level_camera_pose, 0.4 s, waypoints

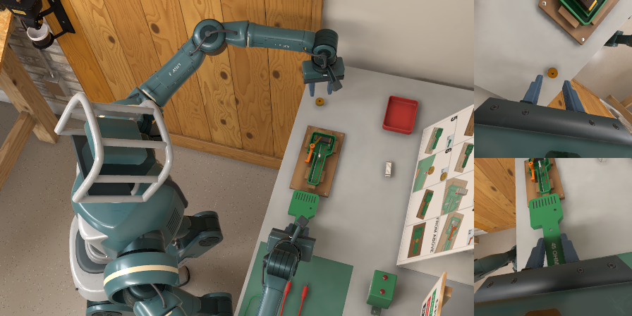R 37 1481 580, 22 71 67, 95 -1 -30, 31. L 122 1464 1002, -2 100 -1, -99 -2 -10, 40. Base. Camera 1532, -7 88 47, 100 8 0
R509870395522571567595499470031 L530866500498600499401498490040 B500500500

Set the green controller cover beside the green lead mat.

R509878395521571567596499471000
